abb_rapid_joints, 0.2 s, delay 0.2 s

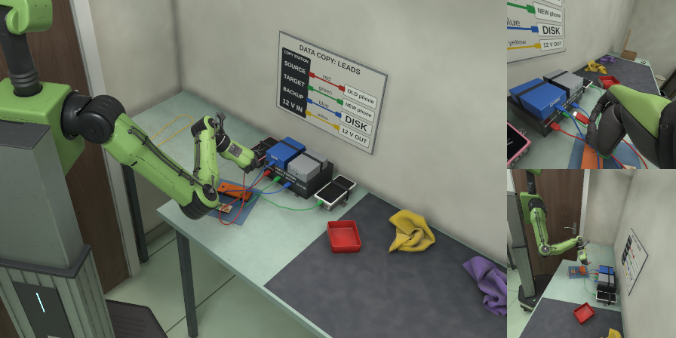R joints -5 44 112 -104 124, 406 -486 124, 37 -16 -91, -35 -94 2, 0, tips 17 38 107, 20 51 109, 7 45 63, -10 43 57. Torso joints 760. Base. Camera -972 -764 1305, 75 14 -65, 20 -98 1
MoveAbsJ [-4.6,44.5,112.3,-104.2,123.7], vmax, fine, tool0;
g_MoveTo 0.0;
Set_thumb [16.9,37.8,106.6];
Set_index [19.6,51.5,108.5];
Set_middle [6.7,45.3,63.0];
Set_ring [-10.1,43.3,56.9];
Set_torso [759.7];
Set_base [0.0,0.0,0.0];

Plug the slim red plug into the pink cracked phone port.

MoveAbsJ [-4.7,44.6,112.4,-104.2,123.9], vmax, fine, tool0;
g_MoveTo 0.3;
Set_thumb [19.2,50.0,99.5];
Set_index [21.5,39.9,100.4];
Set_middle [6.7,44.8,63.5];
Set_ring [-10.1,43.0,57.1];
Set_base [-8.1,-0.6,9.1];
